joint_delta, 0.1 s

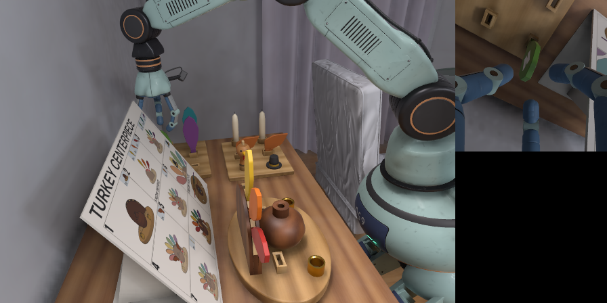R joints 21 32 68 3 70 -113, 544 -211 171, 0 -2 -100, -4 100 -2, 41, tips 0 -29 146, 25 14 147, -25 14 147. Torso joints 202. Base. Camera 427 559 481, -7 -88 -47, -99 11 -6

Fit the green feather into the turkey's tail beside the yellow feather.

R500504515500480500493t500506500i495497500m505497500 B500500500
